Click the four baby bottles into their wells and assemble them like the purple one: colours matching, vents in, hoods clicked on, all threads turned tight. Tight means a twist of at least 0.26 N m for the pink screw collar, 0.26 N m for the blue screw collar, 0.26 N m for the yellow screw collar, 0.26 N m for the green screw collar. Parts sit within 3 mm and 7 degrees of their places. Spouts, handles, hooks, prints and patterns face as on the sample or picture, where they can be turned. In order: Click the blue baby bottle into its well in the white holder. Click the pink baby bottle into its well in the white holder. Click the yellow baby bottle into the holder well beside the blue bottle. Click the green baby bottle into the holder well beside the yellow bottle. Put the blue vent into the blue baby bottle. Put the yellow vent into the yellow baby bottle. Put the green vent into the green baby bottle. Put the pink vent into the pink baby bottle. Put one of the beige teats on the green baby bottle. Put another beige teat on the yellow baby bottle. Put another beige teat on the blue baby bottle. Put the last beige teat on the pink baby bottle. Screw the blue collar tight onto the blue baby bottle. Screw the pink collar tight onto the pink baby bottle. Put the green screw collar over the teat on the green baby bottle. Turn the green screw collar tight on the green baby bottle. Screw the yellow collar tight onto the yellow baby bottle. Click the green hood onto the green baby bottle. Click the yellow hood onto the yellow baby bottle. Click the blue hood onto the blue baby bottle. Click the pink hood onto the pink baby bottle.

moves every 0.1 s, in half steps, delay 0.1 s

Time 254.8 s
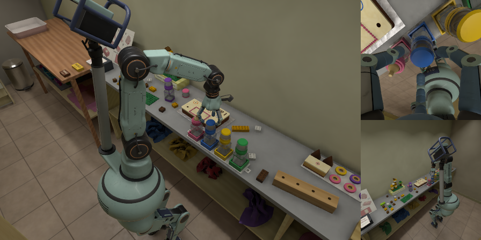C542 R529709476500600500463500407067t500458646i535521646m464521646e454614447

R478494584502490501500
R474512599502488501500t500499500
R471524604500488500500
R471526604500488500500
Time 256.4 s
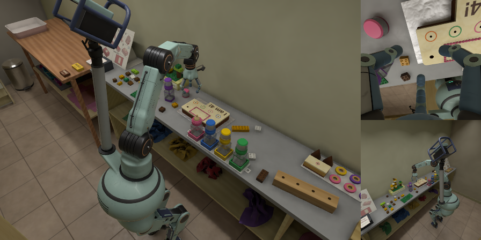C542 R506724562500600499503499400071t500457646i537522646m462522646e472633487

R474532599501490498500
R477544586
R481552568503496500500
R489548543
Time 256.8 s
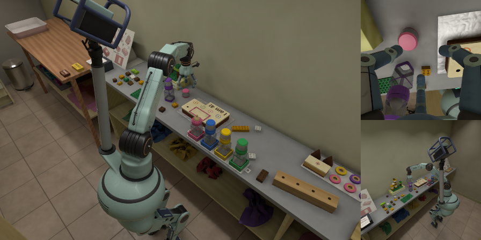C542 R500731583500600499509499400071t500457646i537522646m462522646e472648504

R496536517
R499520504
hold
hold
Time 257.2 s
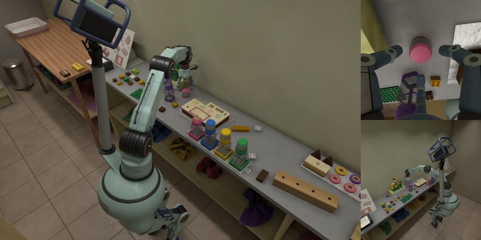C542 R499739589500600500510500401071t500457646i537522646m462522646e473654509

hold
R500510500t500504500i496498500m504498500
R500520500
R500528500t500504500i496498500m504498500
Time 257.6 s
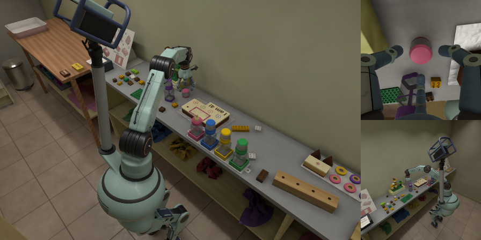C542 R499740589500600501510501401069t500457646i537521646m463522646e473654509

R500532500t500504500i496498500m504498500
R500528500t500504500i496498500m504498500
R498522499t500504500i496498500m504498500
Rt500504500i496498500m504497500
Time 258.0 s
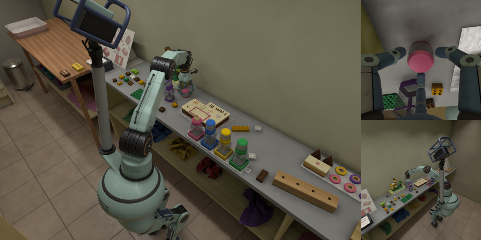C542 R499746589500600500510500401058t500463646i532519646m468519646e473656510

Rt500504500i496497500m504497500
R500500500t500504500m504498500
Ri497497500m504498500
Rt500501500i497498499m503498499
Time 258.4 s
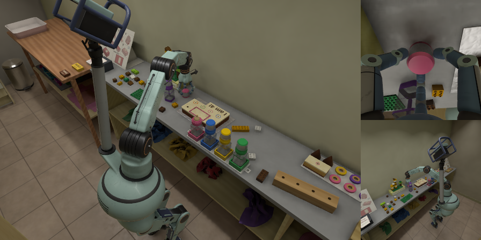C542 R499748589500600501510501401049t500467646i528516646m472516647e473656510

Rt500505498i492495497m508495497
R500498500t500510497i486493495m513492495
R500482500i486493495
R501462496t500510497
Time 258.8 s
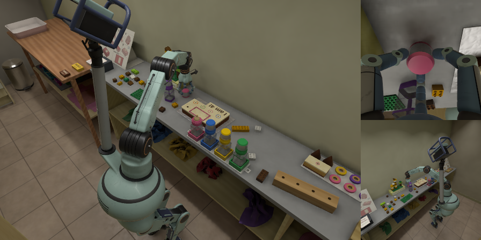C542 R499747589500600500510500401046t500468646i527516646m473515646e473656510

R504444477
R506430456i488492495
R512432431
R513442411
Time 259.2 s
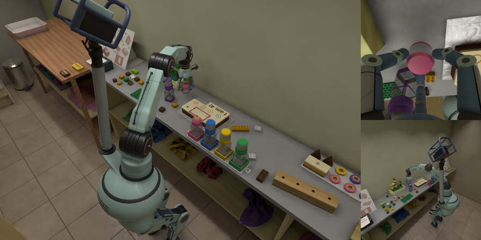C542 R500734582500600501510501401046t500468646i526515646m473515646e472648504

R515452400
R516458395
R517462396
R517462396
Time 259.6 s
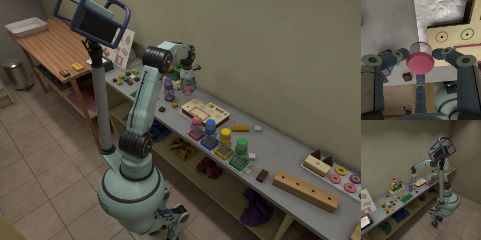C542 R503724560500600501510501401046t500468646i526515646m473515646e471632487

R517460394
R516462395
R516462398
R517462396
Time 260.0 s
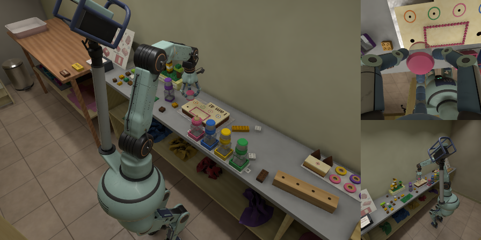C542 R506715537500600501510501401046t500468646i526515646m473515646e466621468

R517462396
R517462396497500500500
R517462396
R516464398
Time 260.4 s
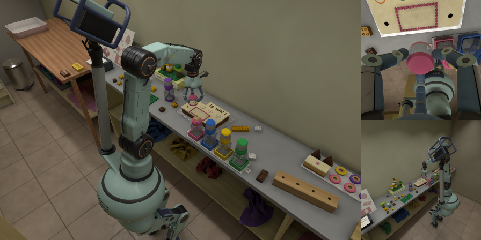C542 R509707514500600501510501401046t500468646i526515646m473515646e458615452

R515470402
R515480415
R511498441
R506514468
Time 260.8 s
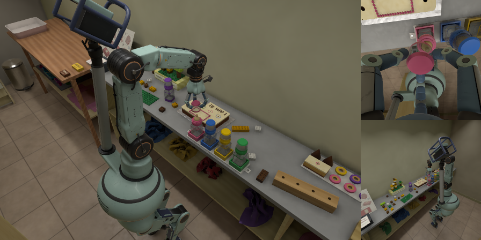C542 R512702494500600501510501400046t500468646i526515646m473515646e448613442

R503514487
hold
hold
hold
R503504500t500515495i482489493m519490492
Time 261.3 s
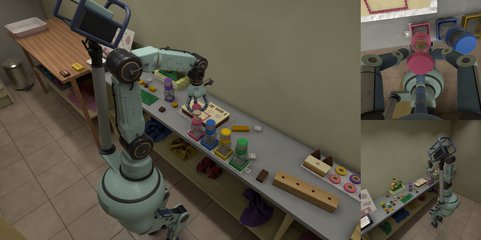C542 R513704492500600500510500400046t500468646i526515646m473515646e447613442

R503512500502500501500t500518493i478487490m523488489
R500522500t500519493m523487489
R500530500
R500536500
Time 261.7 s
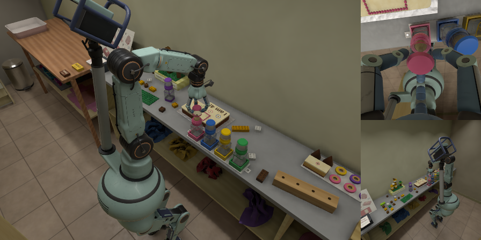C542 R513706491500600501510501401045t500469646i526515646m474515646e448613442

R500540500
R500538500
R500534503
R499528502
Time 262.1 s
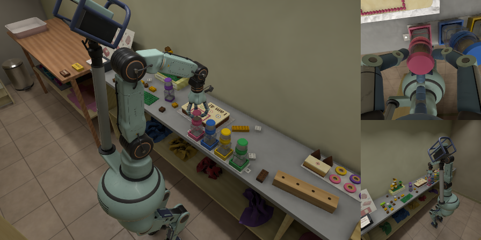C542 R513715492499600501510501401045t500469646i526515646m474515646e451613445

R500524500
R502528501t500517494i477487490
R500532500
hold
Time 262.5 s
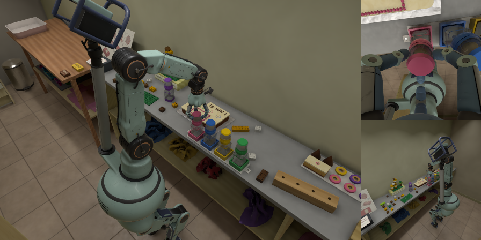C542 R513717492500600501510501401045t500469645i526516645m473515645e451613445

R500526500
R500512500
R500500500
R502498501
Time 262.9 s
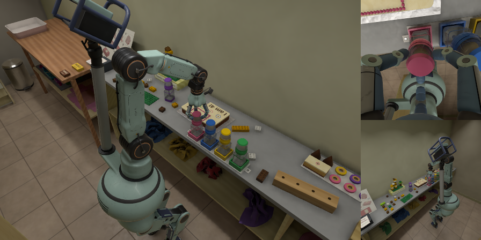C542 R513717492500600501510501401045t500469645i526515645m473515644e451613445

hold
hold
R500498500
R500496500
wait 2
R502498501t500509497i488493496m512493496
R502500501t500500499i499500500m501500500
Rt500498500i502501500m498501500
R500498500t500496500i503502500m497502500
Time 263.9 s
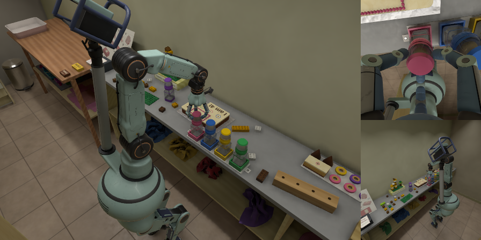C542 R513716492500600501510501401047t500468646i526516646m472515646e451613445

R500484500t500490500i510506500m491505500
R498468499t500489500i512506500m489507500
R495448496t500492501m492505501
R489434491
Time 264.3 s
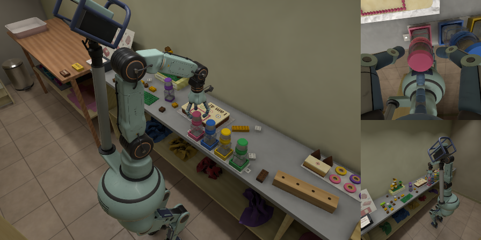C542 R513713492500600501510501401066t500458646i535520646m465520646e450613444

R474424481i502501501
R462426470
R456440465
R461462469497500500500
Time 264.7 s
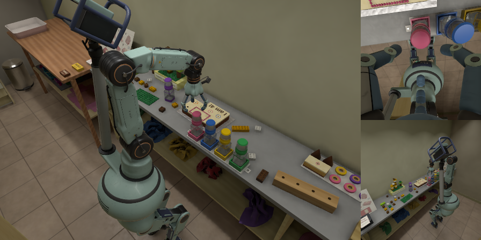C542 R508697488500600501510501401075t500455647i540523647m460522647e440613437

R473490479
R483510489
hold
hold
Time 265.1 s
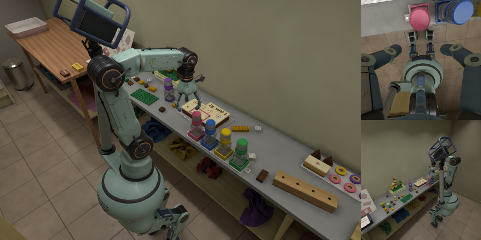C542 R502693483500600500510500400075t500455647i540523647m460523647e433613431

hold
hold
hold
hold
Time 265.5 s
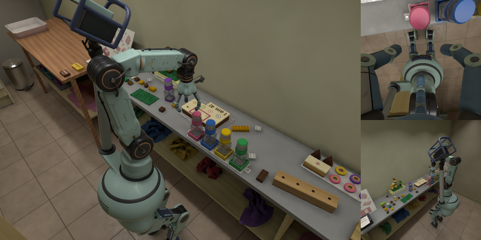C542 R501693483500600500510500400075t500455647i540523647m460523647e433613431

hold
hold
hold
hold
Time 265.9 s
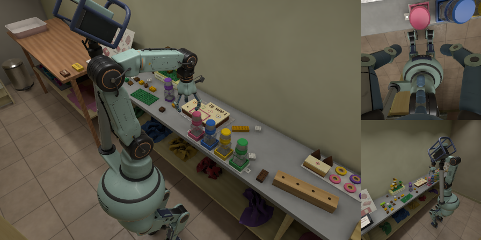C542 R501693483500600500510500400075t500455647i540523647m460523647e433613431

done
